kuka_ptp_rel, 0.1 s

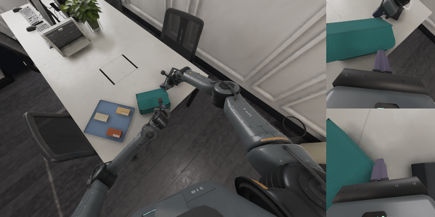R joints 64 22 -94 39 -33 14 -121, 695 -188 76, 38 44 -82, 76 -65 1, 0. L joints 26 9 -65 96 0 -67 -137, 478 -122 165, 59 -31 -74, -46 -89 0, 0. Torso joints 496. Base. Camera 213 -20 854, 35 -13 -93, -35 -94 0

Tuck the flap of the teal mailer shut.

L: PTP_REL {A1 0.92, A2 0.69, A3 -2.77, A4 -1.35, A5 2.93, A6 2.70, A7 0.35}
L: GRIP(0.3)
